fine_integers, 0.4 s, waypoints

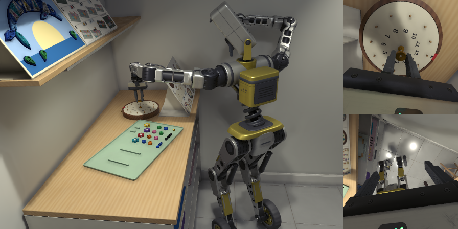R 359 -185 301, 0 0 -100, 0 -100 0, 110. L 490 468 87, -1 0 -100, 52 85 0, 24. Base. Camera -1215 955 823, 83 -34 -44, -41 -91 -7
35879,-18460,30141,-31413,-2,-5,11000,48976,46791,8726,-8496,-30188,39,2435,0,0,0

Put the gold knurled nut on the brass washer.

35865,-18455,30151,-31410,-2,-2,11000,49135,46763,8234,-8390,-30251,48,2063,-23,5,0
